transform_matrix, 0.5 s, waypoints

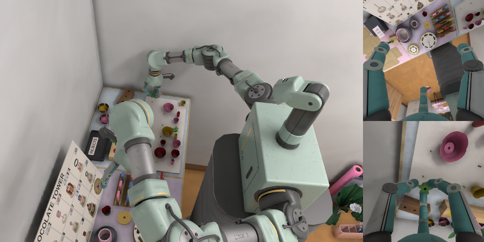R 440 -609 82, 0 0 -100, 30 96 0, 24, tips 0 -21 146, 16 9 146, -18 10 146. L 446 99 520, 0 0 -100, 0 -100 0, 142, tips 0 82 147, 71 -41 147, -71 -41 147. Base. Camera 381 515 1291, -6 -62 -78, -99 -4 11
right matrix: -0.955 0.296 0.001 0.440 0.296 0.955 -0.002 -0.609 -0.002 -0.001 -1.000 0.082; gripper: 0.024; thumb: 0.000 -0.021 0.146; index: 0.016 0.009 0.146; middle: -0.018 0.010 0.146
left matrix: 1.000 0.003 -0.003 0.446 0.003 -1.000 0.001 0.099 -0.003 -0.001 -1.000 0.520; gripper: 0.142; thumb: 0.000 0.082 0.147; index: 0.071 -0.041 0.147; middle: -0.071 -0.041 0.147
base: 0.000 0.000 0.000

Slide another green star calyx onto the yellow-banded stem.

right matrix: -0.955 0.297 0.000 0.503 0.297 0.955 0.001 -0.541 0.000 0.001 -1.000 0.171; gripper: 0.009; thumb: 0.000 -0.018 0.145; index: 0.013 0.008 0.145; middle: -0.015 0.007 0.145
left matrix: 1.000 0.003 -0.002 0.446 0.003 -1.000 0.000 0.099 -0.002 0.000 -1.000 0.520
base: 0.000 0.000 -0.001
